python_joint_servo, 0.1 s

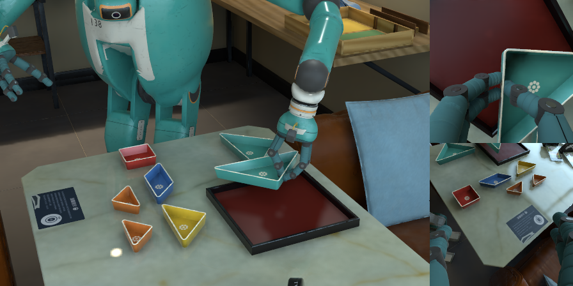R joints 42 37 -23 104 85 -81 35, 438 -52 939, 0 73 -68, 97 16 17, 126, tips 0 -75 146, 12 74 147, -12 74 147. L joints 3 74 -8 81 -92 69 -98, 343 564 773, 14 -19 -97, 0 -98 19, 0, tips 0 8 145, 12 -5 146, -12 -6 146. Torso joints 486. Base. Camera 1499 909 1441, -82 -37 -44, -40 92 -3
right.servo_j([0.739, 0.643, -0.406, 1.809, 1.483, -1.408, 0.607])
right.gripper.move(0.126)
right.move_thumb(0.000, -0.075, 0.146)
right.move_index(0.012, 0.074, 0.147)
right.move_middle(-0.012, 0.074, 0.147)
left.servo_j([0.047, 1.288, -0.142, 1.418, -1.612, 1.201, -1.717])
left.gripper.move(0.000)
left.move_thumb(0.000, 0.008, 0.145)
left.move_index(0.012, -0.005, 0.146)
left.move_middle(-0.012, -0.006, 0.146)
torso.move(0.486)
base.move(0.000, 0.000, 0.000)

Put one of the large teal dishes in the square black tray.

left.servo_j([0.051, 1.277, -0.151, 1.406, -1.617, 1.194, -1.728])
left.move_thumb(0.000, -0.021, 0.125)
left.move_index(0.012, 0.019, 0.132)
left.move_middle(-0.012, 0.018, 0.132)
